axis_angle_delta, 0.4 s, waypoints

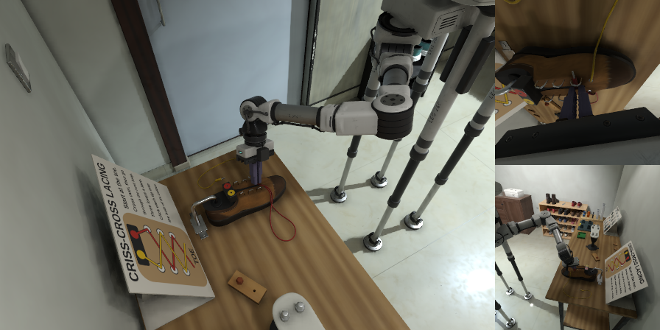R 759 111 893, 20 42 -89, -92 -22 -31, 6. Camera 981 686 1734, -20 -59 -78, -92 39 -6

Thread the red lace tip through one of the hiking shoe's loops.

position: 0.2 -0.2 -0.2; rotation: -0.43 -0.18 -0.89 8.0; gripper: 2.1
